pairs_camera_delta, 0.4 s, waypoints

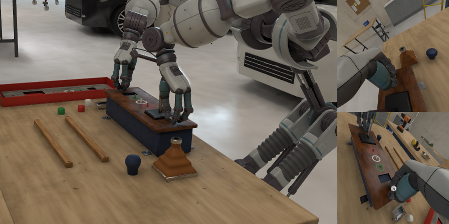R -168 -107 1847, -7 95 31, -37 26 -89, 16, tips 21 38 153, 30 72 155, 5 75 154. L 14 15 1510, -7 95 31, -65 -27 71, 15, tips 23 -38 153, 31 -73 155, 6 -74 153. Base. Camera 606, 6 -95 -31

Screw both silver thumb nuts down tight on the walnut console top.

R: position x=-1 y=+1 z=+0 rotation rx=-1.5 ry=+26.0 rz=+8.0 grip=-15 thumb thumb_x=+2 thumb_y=+15 thumb_z=-4 index index_x=+0 index_y=-10 index_z=-3 middle middle_x=+1 middle_y=-6 middle_z=-3 | L: position x=-1 y=+1 z=+1 rotation rx=-1.6 ry=+25.9 rz=+8.3 grip=-15 thumb thumb_x=+2 thumb_y=-14 thumb_z=-3 index index_x=-1 index_y=+10 index_z=-4 middle middle_x=+0 middle_y=+3 middle_z=-1 | base forward=+0 left=+0 turn_left=+0.0
